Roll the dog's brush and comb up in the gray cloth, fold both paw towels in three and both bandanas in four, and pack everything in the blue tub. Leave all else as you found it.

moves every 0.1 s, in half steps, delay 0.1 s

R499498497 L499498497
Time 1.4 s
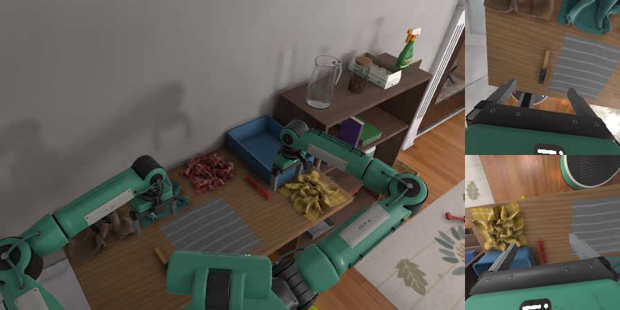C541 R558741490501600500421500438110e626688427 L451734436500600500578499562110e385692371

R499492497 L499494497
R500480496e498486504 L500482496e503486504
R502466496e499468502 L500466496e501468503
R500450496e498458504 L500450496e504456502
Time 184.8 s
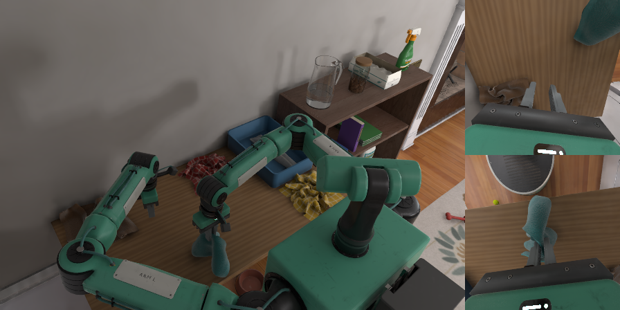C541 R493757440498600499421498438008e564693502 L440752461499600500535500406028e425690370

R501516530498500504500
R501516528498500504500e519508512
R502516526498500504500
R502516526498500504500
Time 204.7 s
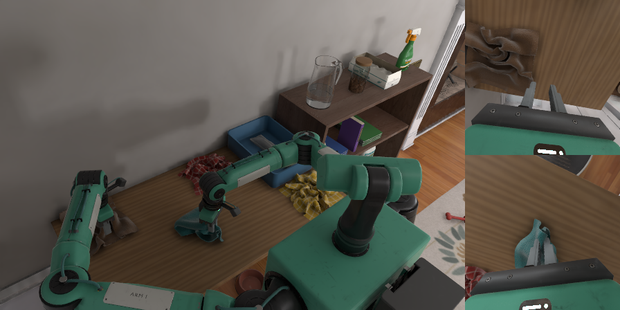C541 R494774462500600499460500408008e575714506 L406756445500600500562500421028e422693353

R490458515500510500500e491476500
R488456519500510500500e491474500
R486454518500510500500e489472499
R485454520500510500500
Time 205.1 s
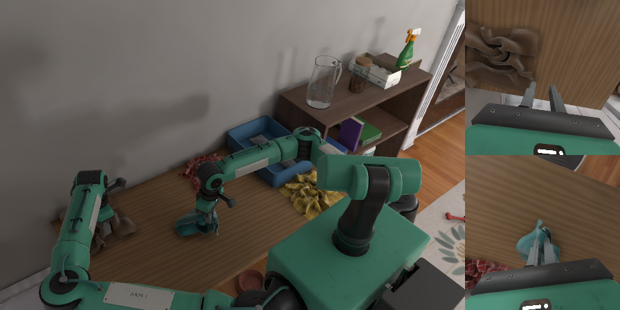C541 R491764465500600499453499412008e574709507 L406756445500600500562500421028e422693353

R485454521500510500500
R486454522500512500500
R486452522500512500500
R486452522502510501500
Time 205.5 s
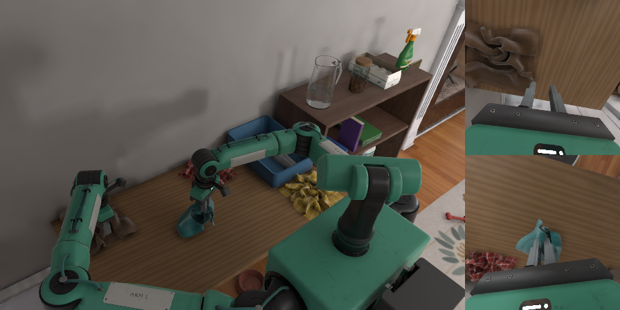C541 R487755469500600499447499415008e572704506 L406756445500600500562500421028e422693353

R485452521501510503500
R487452520501512503500
R487452520503514504500
R487452520506514505500
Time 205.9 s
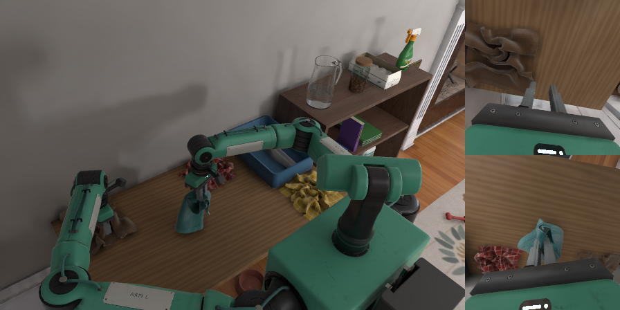C541 R484746473500600499441499419008e571699506 L406756445500600500562500421028e422693353

R487450520506514505500
R488450523506514505500
R488450523506514505500e497466496
R490450524506516505500
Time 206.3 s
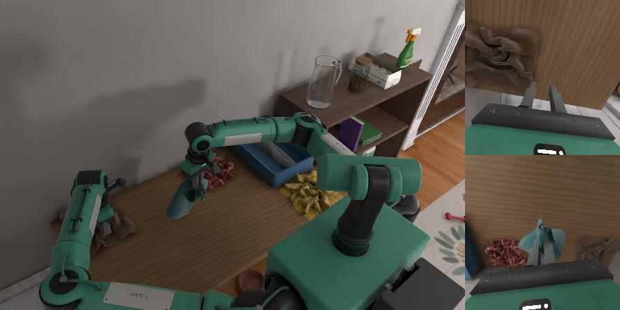C541 R480735479496600504433500426008e569693505 L406756445500600500562500421028e422693353

R490448524506516505500
R488448523504514506500
R489452521504514506500
R494462517504510505500
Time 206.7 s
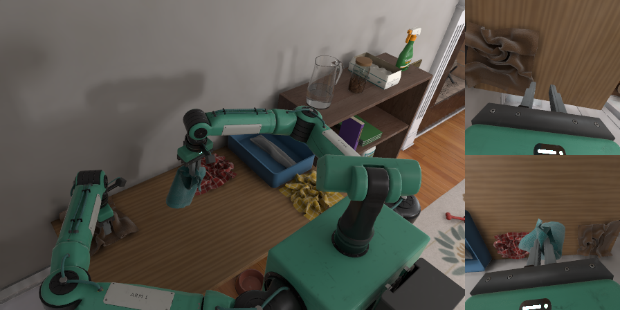C541 R477725484493599508425500434008e569686504 L406756445500600500562500421028e422694353

R497476510504506502500
R500486504502504501500
hold
hold
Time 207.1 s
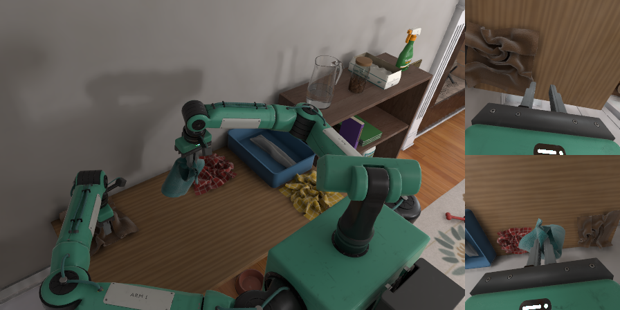C541 R475719486492599510422500438008e568683503 L406756445500600500562500421028e422694353

hold
hold
hold
R504500500
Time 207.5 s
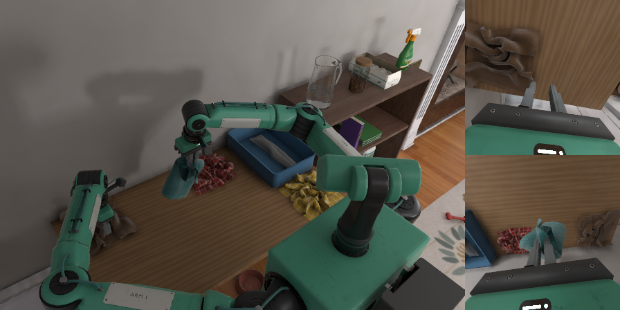C541 R475719486492599510422500438008e568683504 L406756445500600500562500421028e422694353

hold
R504498500
hold
hold
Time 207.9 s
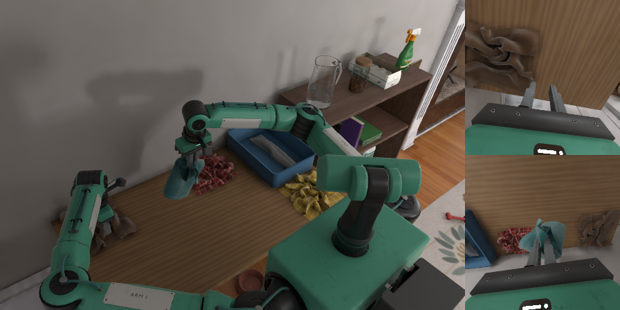C541 R475719487492599510422500438008e568683504 L406756445500600500562500421028e422694353

hold
hold
hold
hold
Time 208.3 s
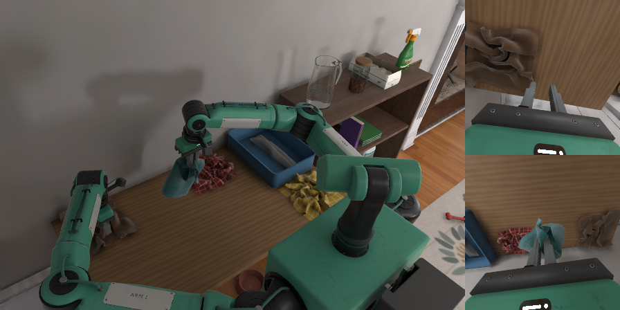C541 R475719487492599510422500438008e568683504 L406756445500600500562500421028e422694353

hold
hold
hold
hold
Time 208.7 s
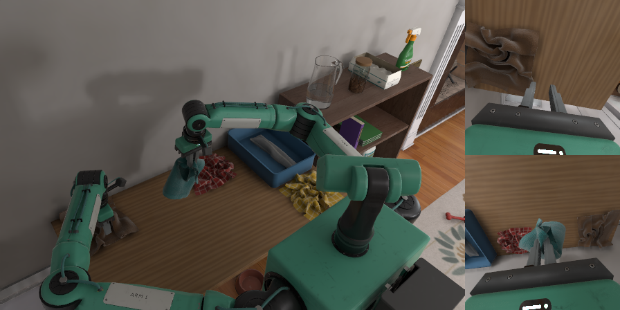C541 R475719487492599510422500438008e568683504 L406756445500600500562500421028e422694353

hold
hold
L509496500504500497503
L517494502507500490511
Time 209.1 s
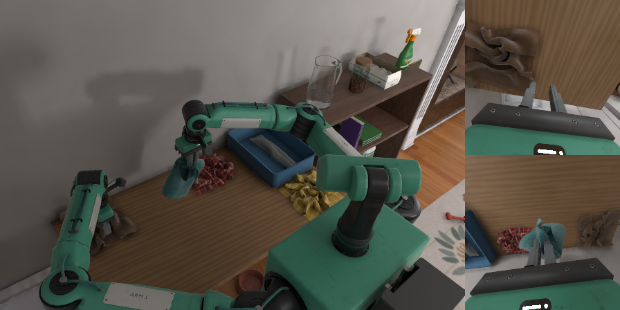C541 R475719487492599510422500438008e568683504 L406756445500600500562500421028e422694353

L526492502513502484500
L530492502517504480508
L534490504518506478500
L536490505516506477509
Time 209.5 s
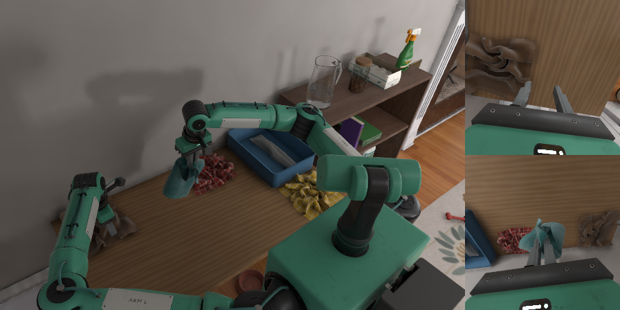C541 R475719487492599510422500438008e568683504 L410755446511599509561500421047e421696349

L536488505517506475500
L536488505519504476508e499514479
L535488502519504476500e499514484
L537486503519504476508e500516482
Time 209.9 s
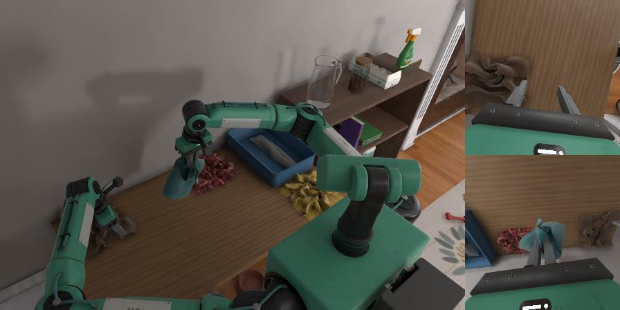C541 R475719487492599510422500438008e568683504 L417753447528594521558501418064e421699344

L537488503519506476500
L534488504516506477508
L534486504516504477500
L535486502519504476508
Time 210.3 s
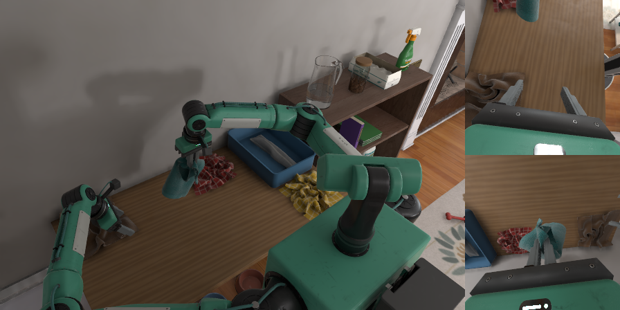C541 R475719487492599510422500438008e568683504 L424751448544584532555503416080e421703340

L535486502519504476500
L535486502518506478511
L535486502518506478500
L532486503516504477500
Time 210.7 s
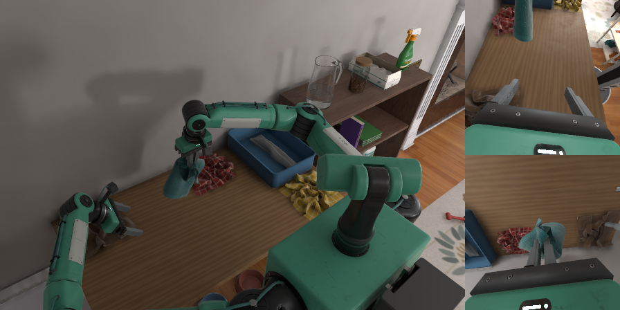C541 R475719486492599510422500438008e568683504 L431749449558571540553505415099e422707336

L526488502514504482500
L518492500508502488500
hold
L505496498501500498500
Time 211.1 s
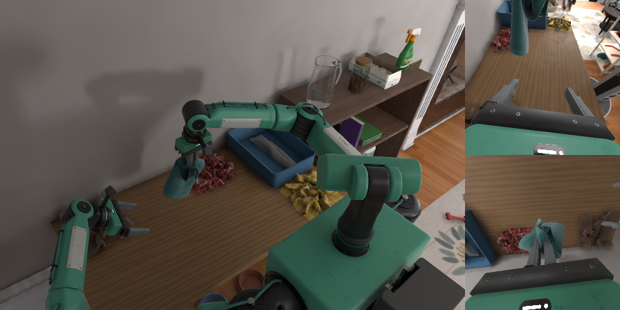C541 R475719487492599510422500438008e568683504 L435747450567558545551507414099e422711334

hold
hold
hold
hold
hold
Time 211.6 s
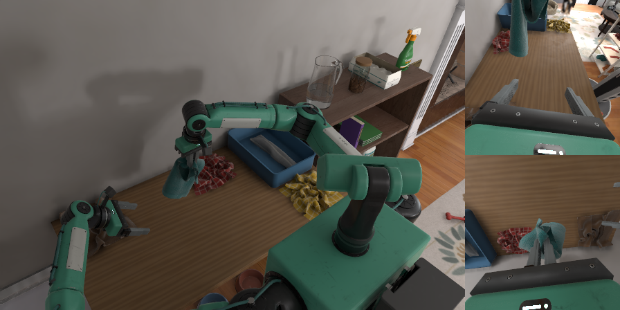C541 R475719487492599510422500438008e568683504 L436747449568558545551507414099e422712334

hold
R503506499
R503514499501500503500
R503526499
R503532499504502502500
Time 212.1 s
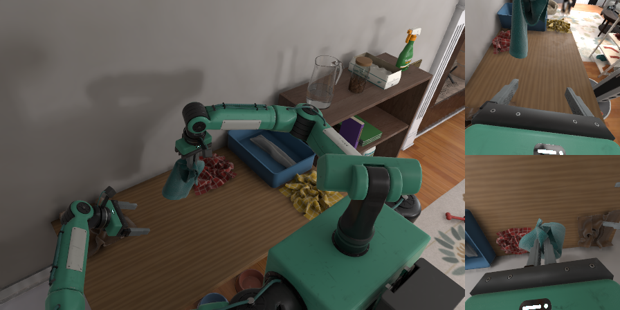C541 R475721486491599510422499437008e568684504 L436747449568558545551507414099e422712334

R504536497504502502500
R504534497503502504500
R505534498 L503498499
R506534496504500502500
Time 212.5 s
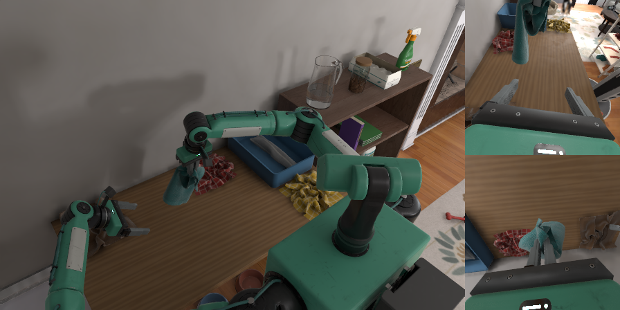C541 R475729486489599512421499438008e569688505 L436747449568558545551507414099e422712334

R507532495504500502500
R508530493
R511528488501502503500e507510504
R513528484e505510503 Le499496506
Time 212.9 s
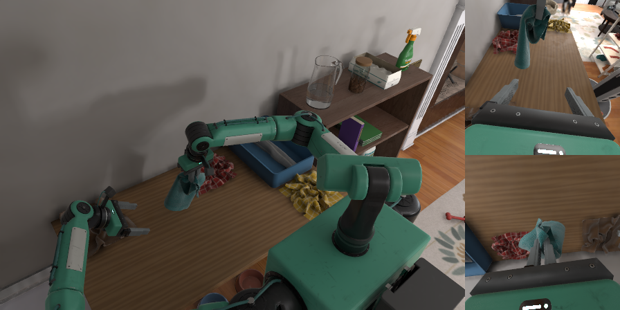C541 R476737485489598514422500438008e570692506 L436747449568558545551507414099e422712334

R516526481502500501500
R519526481502500501500
R521526477
R521526477502500501500
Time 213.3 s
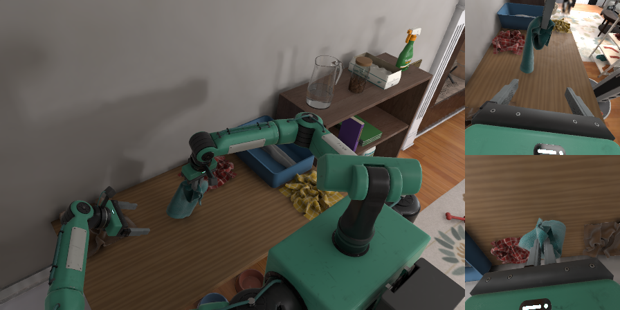C541 R479743481488598515422500438008e572694507 L436747449568558545551507414099e422711334

R520526479
R520526479501502503500
R518526478501502503500
R518526478
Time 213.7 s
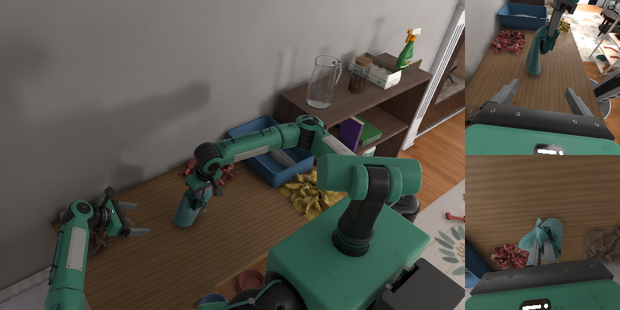C541 R483749476487598516421499438008e574698508 L436747449568558545551507414099e422711334

R517526480502500501500
R519526481
R519524481502500501500
R518524478
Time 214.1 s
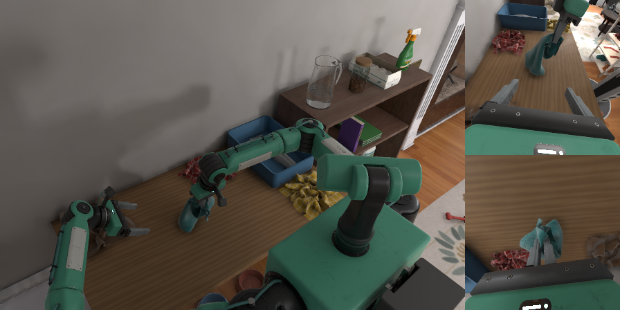C541 R486755472486598517422500438008e575702508 L436747449568558545551507414099e422711334

R517524480503502504500
R520526479
R520526479502500501500e504508502
R518524478502500501500e502506501
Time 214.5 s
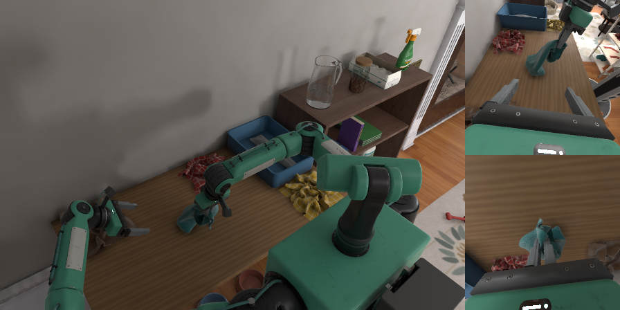C541 R490760468485597518421499438008e576705508 L436747449568558545551507414099e422711334

R518522478e499516497
R518522478e501518498
R520524479502500501500
R520524479
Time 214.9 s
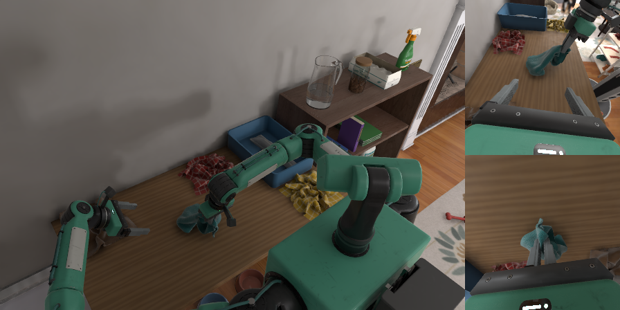C541 R493766463484597519422500438008e576707508 L436747449568558545551507414099e422711334

R521524477
R519522476
R518522478
R521524477
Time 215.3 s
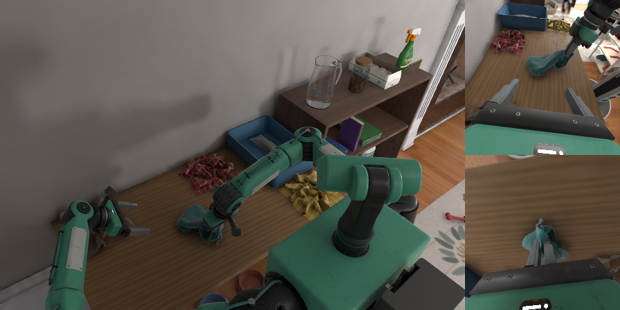C541 R497771459484597520422500438008e576711507 L436747449568558545551507414099e422711334

R521524477
R521522477
R521520477
R522520475
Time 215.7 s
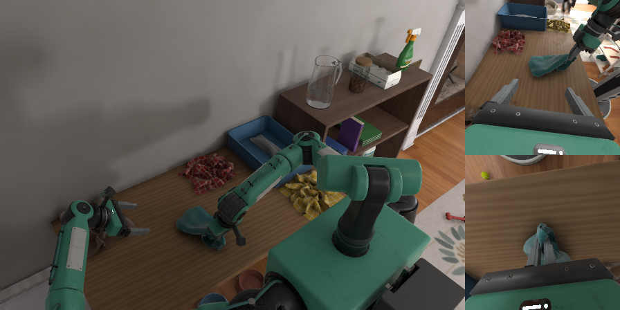C541 R501776454484597520422500438008e576714507 L436747449568558545551507414099e422711334

R523518473
R520516474501502503500e497510496
R523514473
R523512473500500500500
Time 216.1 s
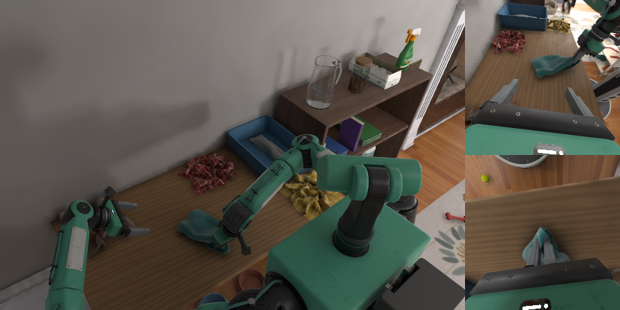C541 R505780449483596520422499438008e576718506 L436747449568558545551507414099e422711334

R518508478
R512504486
hold
hold
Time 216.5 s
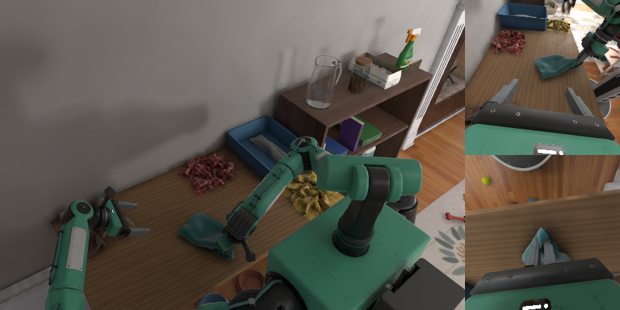C541 R508782445483597520422500438008e575720505 L436747449568558545551507414099e422711334

R503498499
hold
R503498499500500500528
hold
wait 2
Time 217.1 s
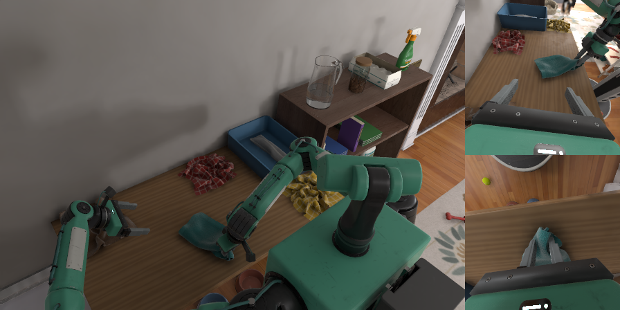C541 R508782445484597520422500438036e575720505 L436747449568558545551507414099e422711334

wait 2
R505490498
R507478495498500499500
R508466493496500498500
R508458493496500498500
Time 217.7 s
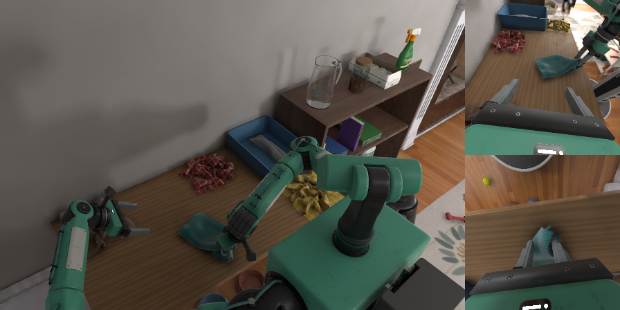C541 R508780444484597520422500438036e575719505 L436747449568558545551507414099e422711334

R507458495497500496500
R504464497496498495500
R502472501496490495500e502478505
R500480504496478494500
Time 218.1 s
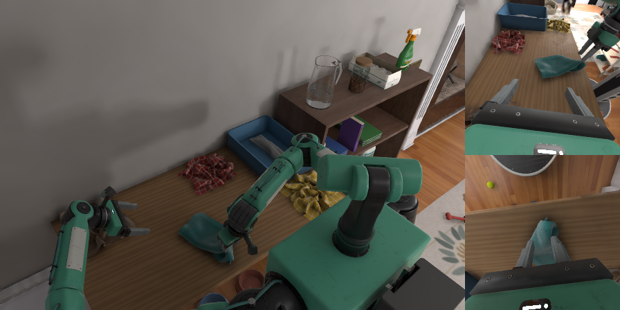C541 R509772443486598517422500437036e575715506 L436747449568558545551507414099e422711334

R496484512496470491500
R491484522496466491500
R486484531495466493500
R483486536495466493500
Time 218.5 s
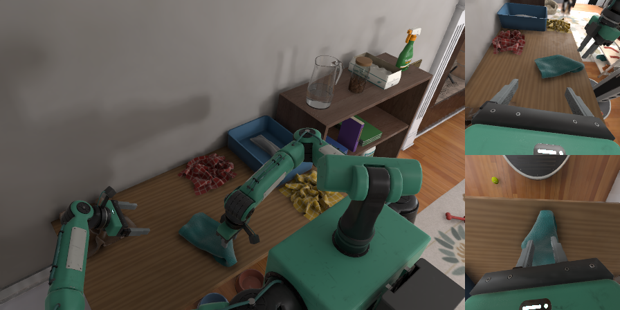C541 R508768446489599512436502423036e576711507 L436747449568558545551507414099e422711334

R481488542496466491500
R478488547496466491500
R475490548496464494500
R474492550496464494500
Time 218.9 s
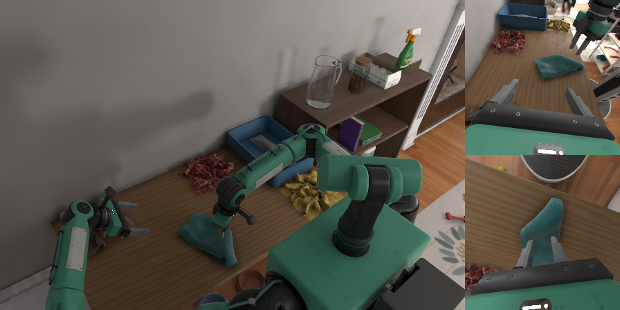C541 R503766455493600505457502410036e579708509 L436747449568558545551507414099e422711334

R475492548496466491500e496486500
R474494545496466491500e490488497
R474496541496464495500e488492496
R475500539493464496504
